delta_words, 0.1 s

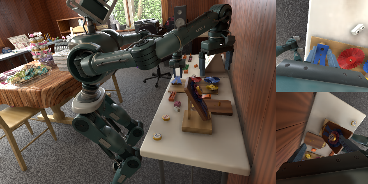R 279 280 667, -1 100 0, -95 -1 -30, 110. L 229 511 1185, 1 100 0, 94 0 -34, 35. Base. Camera 560, -6 45 89, 99 13 0

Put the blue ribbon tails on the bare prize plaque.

R right 0 L up 20 near 8 cw 3 close 3 B500500500
